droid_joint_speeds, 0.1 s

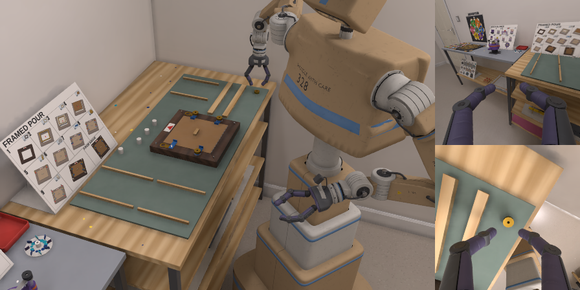R joints 78 137 -132 92 -39 8 -108, -127 -625 869, 1 1 -100, -89 46 0, 38, tips 0 -27 146, 0 27 147. L joints -21 41 -49 131 37 -17 98, 329 179 970, 90 -33 -27, -35 -94 0, 42, tips 0 30 146, 0 -29 147. Torso joints 584. Base. Camera 969 905 1937, -40 -69 -61, -87 50 1

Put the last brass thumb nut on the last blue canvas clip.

[0.14, -0.04, -0.17, -0.15, 0.07, 0.02, -0.05, 0.70, 0.000, 0.000, 0.000, 0.000, 0.000, 0.000, 0.00, 0.00, 0.00, 0.00, 0.00, 0.00, 0.00, 0.66, 0.000, 0.000, 0.000, 0.000, 0.000, 0.000, 0.000, 0.000, 0.000, 0.00]
